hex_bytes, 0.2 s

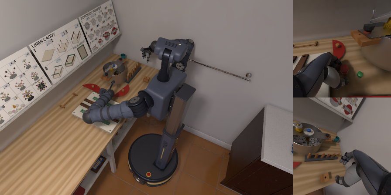R 59 967 1307, 0 100 -1, -43 0 90, 45, tips 15 17 124, 24 77 125, 6 77 125, -10 40 66, -21 39 59. L -279 1221 1113, 18 84 51, 94 1 -34, 25, tips 15 -19 124, 15 -74 125, 6 -43 74, -10 -41 65, -22 -40 58. Base. Camera 2090, 5 75 66, 100 -7 0

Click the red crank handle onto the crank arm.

8008008008008008008828008008008008008008008008008008008008008008008067FE7F8800800800C0280080080080080080080080080080080F80380D803801800800800
